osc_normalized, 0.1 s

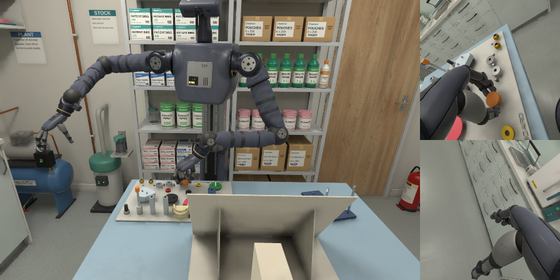R 475 -541 185, 0 0 -100, 91 -42 0, 96, tips 15 -12 123, 21 106 124, 4 106 125, -13 107 122, -28 104 102. L 342 17 39, 1 0 -100, -55 83 -1, 25, tips 15 -27 125, 24 -67 125, 6 -67 125, -9 -40 59, -21 -40 54. Base. Camera 1217 436 615, -88 -30 -37, -33 94 1

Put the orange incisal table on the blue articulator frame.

[0.000, 0.000, 0.000, 0.000, 0.000, 0.000, -1.00, 0.000, 0.000, 0.000, 0.000, 0.000, 0.000, 0.000, 0.000, 0.000, 0.000, 0.000, 0.000, 0.000, 0.000, 0.000, -0.001, -0.001, 0.031, 0.000, 0.000, 0.000, 0.79, 0.000, 0.000, 0.000, 0.000, 0.000, 0.000, 0.000, 0.000, 0.000, 0.000, -0.005, -0.009, 0.000, 0.000, 0.000, 0.000, 0.000, 0.000]
